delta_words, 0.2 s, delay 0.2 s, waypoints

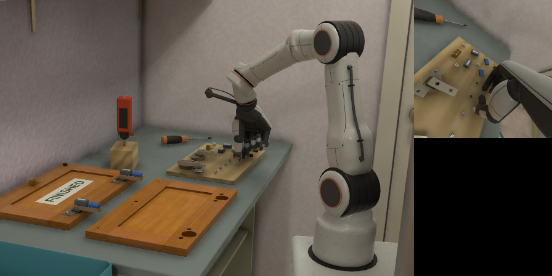R 130 571 1830, -8 98 -19, 39 21 90, 4, tips 24 48 154, 25 85 156, 9 62 106, -14 57 94, -31 55 84. Camera 1391, 1 26 96, 100 -3 0

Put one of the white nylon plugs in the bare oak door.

R left 1 down 2 tipaway 0 close 1t500502500i500499500m500500500r500500500l501500500
